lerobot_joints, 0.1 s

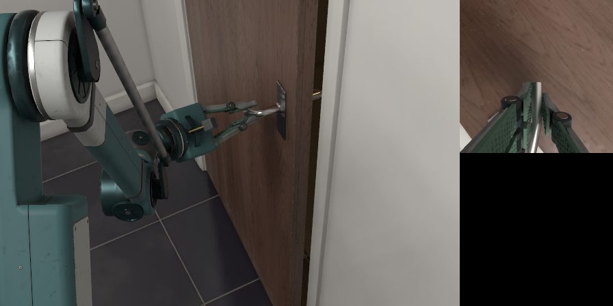R joints -18 45 157 -69 53 -59, 977 71 968, 81 -52 -28, 55 49 67, 16. Torso joints 192. Camera -19 -280 2034, 61 25 -75, 32 -95 -5
{"j1.pos": -18.0, "j2.pos": 45.4, "j3.pos": 156.7, "j4.pos": -69.1, "j5.pos": 52.5, "j6.pos": -58.5, "grip.pos": 10, "t1.pos": 191.8}

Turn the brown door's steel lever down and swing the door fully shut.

{"j1.pos": -16.0, "j2.pos": 45.8, "j3.pos": 156.3, "j4.pos": -68.5, "j5.pos": 51.0, "j6.pos": -61.0, "grip.pos": 0, "t1.pos": 191.6}
